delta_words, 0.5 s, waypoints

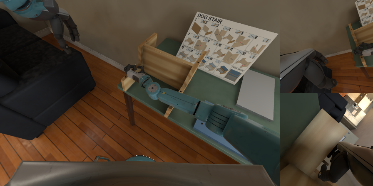R -26 454 499, 6 6 100, -100 -3 6, 16, tips 18 27 107, 17 72 107, 6 44 74. L -238 231 365, 0 100 -1, -1 -1 -100, 59, tips 16 -9 124, 21 -83 125, 4 -83 125. Base. Camera 1368, 0 83 56, 100 0 0

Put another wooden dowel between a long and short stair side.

R left 1 up 60 near 15 tipnear 7 cw 4 tipleft 4 close 2t500500500i500495501m500500500 L right 0 close 1t500500500i500500500m500500500 B500500500
